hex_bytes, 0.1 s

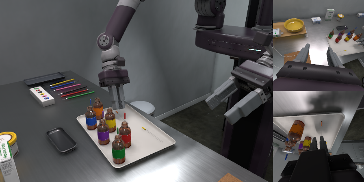R -64 352 683, 17 86 -48, 81 16 57, 13. L 180 226 422, -78 59 -23, -26 3 97, 60. Camera 1252, 0 40 92, 100 1 0

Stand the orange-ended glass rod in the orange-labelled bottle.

88B8187EB7BC78E88ADD68008008008008008005D8
